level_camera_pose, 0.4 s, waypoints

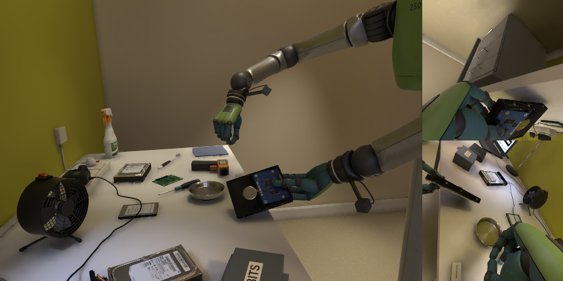R 57 243 920, 0 100 1, -54 1 -84, 0, tips 17 37 106, 19 52 108, 7 44 68, -10 41 61, -21 40 55. L 163 305 703, -98 0 20, -12 -80 -59, 12, tips 15 -29 127, 22 -57 123, 2 -54 121, -13 -52 119, -28 -59 109. Camera 373, -1 24 97, 100 4 0
R514561480500600501446501416000t500500500i500500500m500500500r500500500l500500500 L541576426402500520488420441012t500500500i500500500m500500500r500500500l500500500

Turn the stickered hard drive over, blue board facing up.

R514561480500600500446500416000t500502500i500498498m500500501 L540580426403503525492403478001t492468489i498514494m502511494r503512496
